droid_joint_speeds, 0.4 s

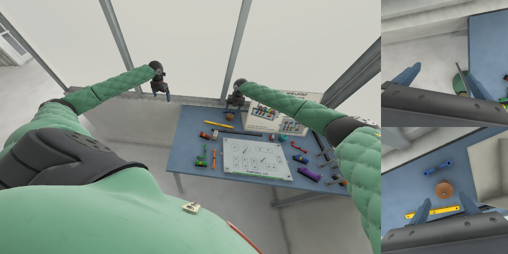R joints 76 9 -94 69 79 -78 47, 870 121 91, 0 0 -100, 25 -97 0, 68. L joints 19 68 -21 105 70 -94 22, 658 589 170, 0 0 -100, 0 -100 0, 110. Torso joints 799. Base. Camera 131 46 752, 54 31 -78, 50 -86 0

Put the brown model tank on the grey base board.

[-0.01, -0.01, 0.00, -0.02, -0.01, 0.00, -0.01, 0.38, 0.00, 0.00, 0.00, 0.00, 0.00, 0.00, 0.00, 0.00, 0.000, 0.000, 0.000, 0.000]
